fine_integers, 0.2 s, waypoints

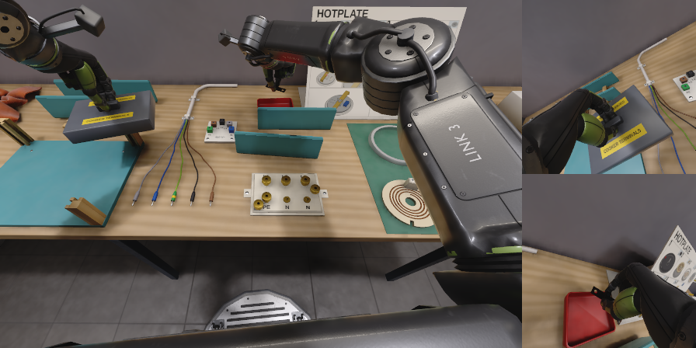R 706 -102 943, 13 -10 -99, 81 -56 16, 1, tips 15 37 123, 16 61 124, 7 45 63, -10 43 56, -22 41 51. L 528 299 1025, 0 0 -100, -98 -17 0, 9, tips 16 -35 124, 24 -59 125, 7 -59 125, -10 -43 56, -22 -41 51. Base. Head -5 53. Camera 97 -4 1299, 60 -5 -80, -8 -100 0
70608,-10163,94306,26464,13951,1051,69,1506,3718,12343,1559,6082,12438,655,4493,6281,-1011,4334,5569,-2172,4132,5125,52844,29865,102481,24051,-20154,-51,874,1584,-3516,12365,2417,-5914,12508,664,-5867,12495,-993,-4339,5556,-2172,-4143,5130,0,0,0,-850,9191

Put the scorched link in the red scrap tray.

70237,-10120,89980,26477,13961,1032,0,1624,4828,11909,1748,5092,12097,648,4477,6307,-1025,4366,5533,-2129,4133,5142,52848,29851,102506,24049,-20154,-57,0,1654,-5308,11675,2238,-5153,12254,576,-4776,11998,-1006,-4368,5531,-2128,-4143,5133,9,-7,-1,-851,9191
